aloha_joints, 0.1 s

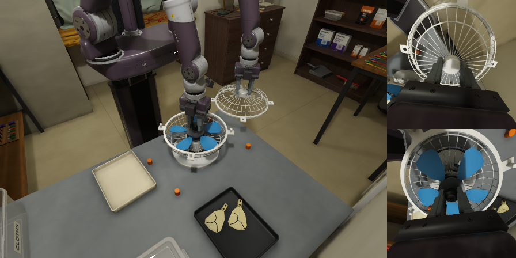R joints -19 31 35 98 1 16 87, 391 -75 138, 0 1 -100, 94 34 0, 29. L joints 6 21 49 92 1 19 -59, 393 223 147, -1 -1 -100, 79 61 -1, 41. Torso joints 823. Base. Camera 783 -473 632, -52 52 -68, 71 70 -2
[0.101, 0.360, 0.861, 1.602, 0.011, 0.328, -1.022, 0.44, -0.324, 0.546, 0.618, 1.705, 0.025, 0.272, 1.526, 0.30, 0.823, 0.000, 0.000, 0.000]

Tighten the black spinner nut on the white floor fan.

[0.101, 0.358, 0.860, 1.603, 0.010, 0.329, -1.021, 0.33, -0.323, 0.550, 0.615, 1.706, 0.016, 0.276, 1.980, 0.00, 0.823, 0.000, 0.000, 0.000]
